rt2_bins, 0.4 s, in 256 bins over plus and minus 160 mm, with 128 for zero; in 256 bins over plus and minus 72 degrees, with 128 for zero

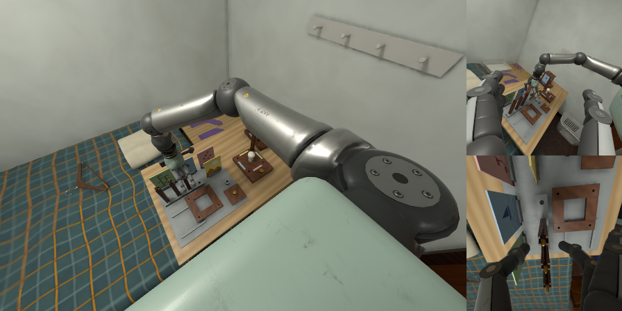R 580 -54 214, -1 -1 -100, -100 -1 1, 47, tips 0 -33 145, 23 101 131, 0 32 147, -23 103 129. L 374 318 579, 51 -85 -9, -78 -51 38, 126, tips 0 76 145, 23 -74 147, 0 -74 147, -23 -74 147. Base. Head -35 53. Camera 116 -40 870, 49 -35 -80, -57 -82 0

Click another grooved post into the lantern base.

0 128 128 123 128 128 128 168 128 131 128 128 128 128 128 125 128 128 128 128 128 128 128 128 128 128 0 128 128 128 128 128 128 128 128 128 128 128 128 128 128 128 128 128
